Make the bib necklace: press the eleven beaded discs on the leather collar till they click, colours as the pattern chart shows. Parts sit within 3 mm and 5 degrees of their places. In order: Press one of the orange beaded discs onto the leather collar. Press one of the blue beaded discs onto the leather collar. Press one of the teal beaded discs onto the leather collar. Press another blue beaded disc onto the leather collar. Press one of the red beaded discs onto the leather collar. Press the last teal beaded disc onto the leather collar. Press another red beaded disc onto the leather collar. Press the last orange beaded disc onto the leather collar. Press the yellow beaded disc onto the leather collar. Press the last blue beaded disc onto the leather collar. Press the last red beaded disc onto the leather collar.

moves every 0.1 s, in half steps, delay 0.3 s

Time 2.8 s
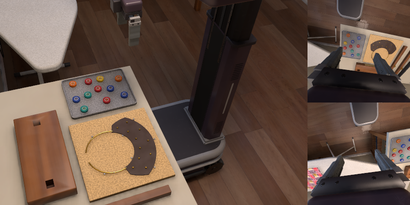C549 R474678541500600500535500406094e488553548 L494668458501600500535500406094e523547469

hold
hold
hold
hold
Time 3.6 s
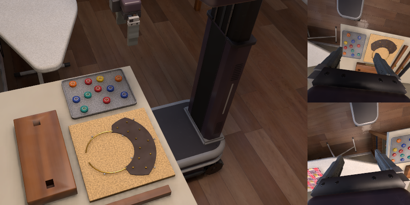C549 R475678541499600500535500406094e488553548 L495668458501600500535500406094e523548469

L495530515500500500460
L491548521500500500460
L491558526500500500480
L491566529
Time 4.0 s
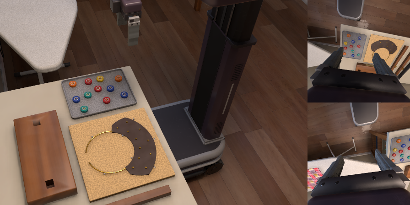C549 R475678541499600500535500406094e488553548 L494671459501600500535500406058e521550469

L492572528500500503500
L491576526
L489578528
L489582528
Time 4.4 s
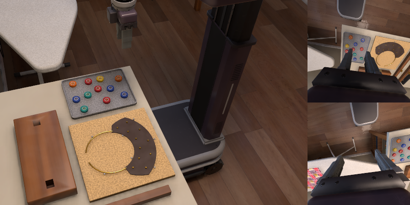C549 R475678541499600500535500406094e488553548 L492683464502600500535500406038e513557470

L489588528
Re499500498 L489592528e472590519
L489592528
L491580523
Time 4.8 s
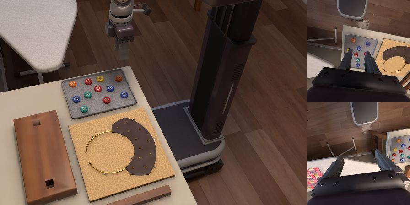C549 R475678541499600500535500406094e488553548 L490700469501600500535500406038e503572472

L493566519
L495544512
L498524507500502503500
L500512503
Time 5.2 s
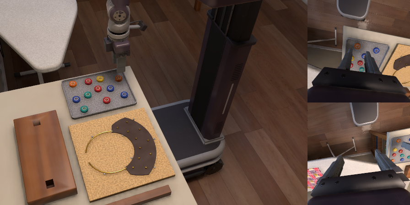C549 R475678541499600500535500406094e488553548 L488720475501600500535500406038e496593476

L501508502
L500504500
hold
hold
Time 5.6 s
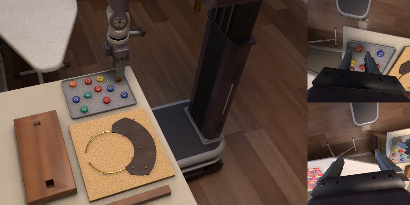C549 R475678541499600500535500406094e488553548 L487724476500600500535500406038e496597477

hold
hold
hold
L504498502
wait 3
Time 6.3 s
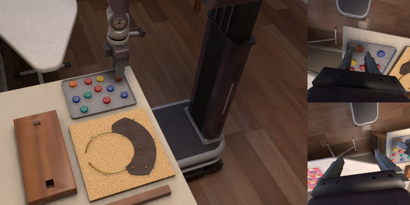C549 R475678541499600500535500406094e488553548 L487724476500600500535500406038e496598477

L502500499
L502504499
L503508497
L504510499
L504510499
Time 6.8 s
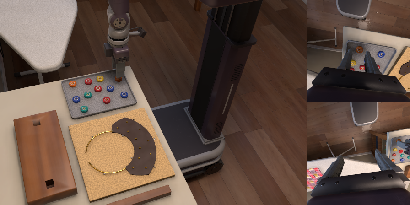C549 R475678541499600500535500406094e488553548 L487724476500600500535500406038e496598477

L504510499
L502510499
L502510499
L502510499
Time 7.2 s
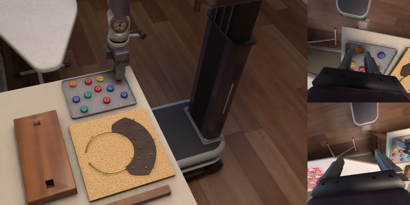C549 R475678541499600500535500406094e488553548 L488727476500600500535500406038e496600476

L503510500
L501510502
L501510502
L503510500
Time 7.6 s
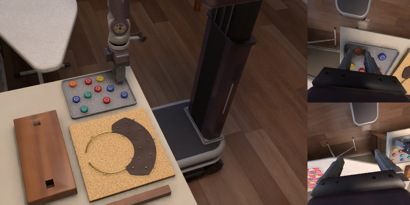C549 R475678541499600500535500406094e488553548 L488729475500600500535500406038e496603476

L503510500
L503510500
L501508502
L500508500
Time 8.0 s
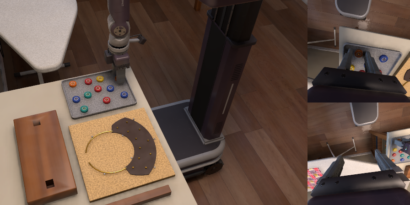C549 R475678541499600500535500406094e488553548 L488732475500600500535500406038e496605476

L503498500
L500498500
hold
hold
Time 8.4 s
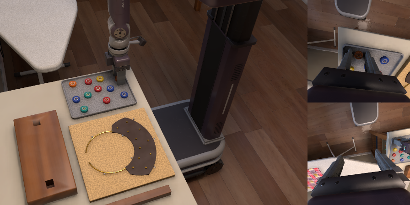C549 R475678541499600500535500406094e488553548 L488733475500600500535500406038e496606476

hold
hold
L501496502
L501492502e492494499
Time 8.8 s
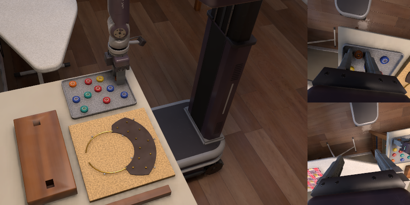C549 R475678541499600500535500406094e488553548 L488733475500600500535500406038e497606476

Le487494498
hold
hold
hold
L503498500500500500462
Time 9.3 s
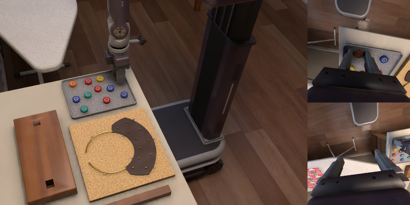C549 R475678541499600500535500406094e487553548 L488732475500600500535500406038e496606476

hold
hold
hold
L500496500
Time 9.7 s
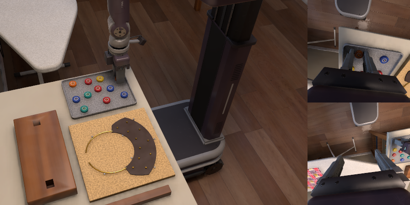C549 R475678541499600500535500406094e487553548 L488732475500600500535500406025e496605476

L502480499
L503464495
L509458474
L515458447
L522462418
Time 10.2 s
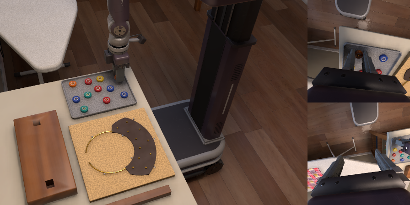C549 R475678541499600500535500406094e487553548 L488729475500600500535500406024e496602476

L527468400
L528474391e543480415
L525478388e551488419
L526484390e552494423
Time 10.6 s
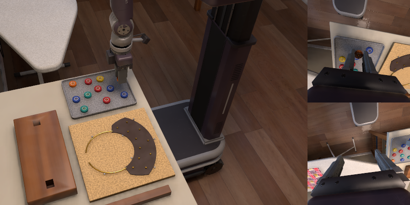C549 R475678541499600500535500406094e487553548 L492721460500600500535500406024e500594463

L528488391
L529496390
L528500389497498500500
L528504389
